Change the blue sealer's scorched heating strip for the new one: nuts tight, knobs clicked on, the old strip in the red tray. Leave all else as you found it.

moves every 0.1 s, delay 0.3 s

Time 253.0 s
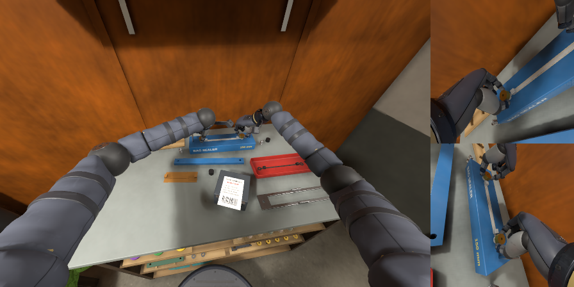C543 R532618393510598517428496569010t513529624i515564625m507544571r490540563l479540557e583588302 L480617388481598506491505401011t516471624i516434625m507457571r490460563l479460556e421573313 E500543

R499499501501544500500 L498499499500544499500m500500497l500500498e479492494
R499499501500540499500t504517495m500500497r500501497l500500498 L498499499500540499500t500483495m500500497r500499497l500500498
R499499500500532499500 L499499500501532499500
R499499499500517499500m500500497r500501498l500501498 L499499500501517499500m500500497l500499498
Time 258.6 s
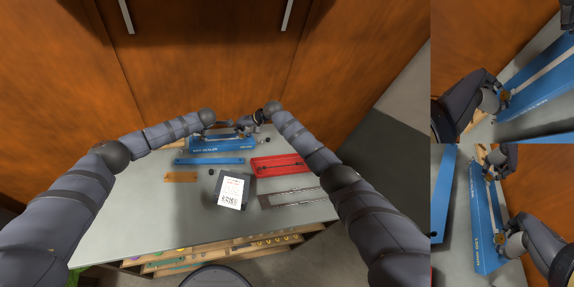C543 R532617393510598517426496567012t514528624i516565625m507543571r491540563l479539557e584586302 L480617388481598506495505400010t516471624i515435625m506457571r490460564l479461557e422571313 E500543

R499500501501544500500t503509498i501490497m500500497r499500497l500500498 L499500498500544499500m500500497r500500497l500500498e477491493
R499499501500540500500t503511497i501488496m500500497l500501498 L499500499500540499500
R500499501500535500500t504514496i502486496m500500497r500501498l500501498 L499499500500535499500m500500497r500499497l500499498
R500499500500522499500t503515496i502484495m500500497 L499499500500521499500
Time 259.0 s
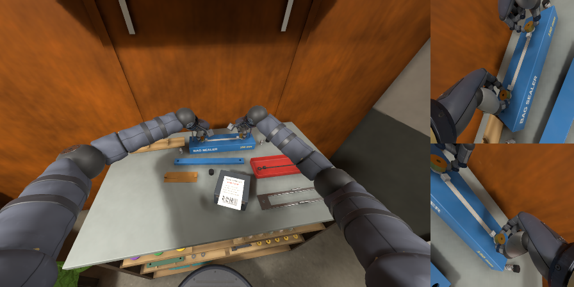C543 R532618393518598508483495598011t514529624i515565625m507544567r490540559l479540554e577589303 L480618387488598517434505425009t516470624i515435626m506456567r490460560l479460554e409570310 E500543

R500499500t502511497i501488497 Lt500488497i502513496
Rt500503499i500496499m500500501 L500499500500501500500t500496499i501504499m500500501r500500501l500501501
Rt500499500i500501500r500499501l500500501 Lt500501500i500499500m500500502
Rt500498500i501502500m500500502 Lt500502500i500498500r500501501
